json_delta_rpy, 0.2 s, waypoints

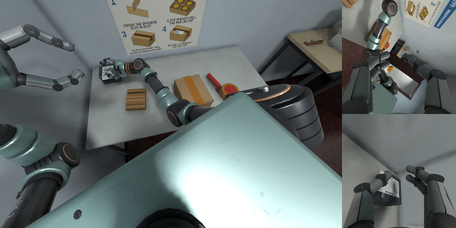R 740 2 162, 67 71 -23, 47 -17 87, 30, tips 0 -24 145, 12 23 147, -12 23 147. L 428 40 451, 11 -90 -43, 41 -36 84, 40, tips 0 29 146, 12 -28 147, -12 -28 147. Base. Camera 106 -34 639, 36 -24 -90, -54 -84 0

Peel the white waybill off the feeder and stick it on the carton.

{"right": {"position": {"x": -0.3, "y": 0.4, "z": -3.0}, "thumb": {"thumb_x": 0.0, "thumb_y": 0.1, "thumb_z": -0.1}, "index": {"index_x": 0.0, "index_y": -0.5, "index_z": -0.1}, "middle": {"middle_x": 0.0, "middle_y": 0.1, "middle_z": -0.1}}, "left": {"position": {"x": -0.3, "y": 0.8, "z": -3.4}, "thumb": {"thumb_x": 0.0, "thumb_y": -0.8, "thumb_z": 0.3}, "index": {"index_x": 0.0, "index_y": 0.2, "index_z": 0.0}, "middle": {"middle_x": 0.0, "middle_y": 0.1, "middle_z": 0.1}}, "base": {"forward": -0.1, "left": 0.2, "turn_left": 0.0}}
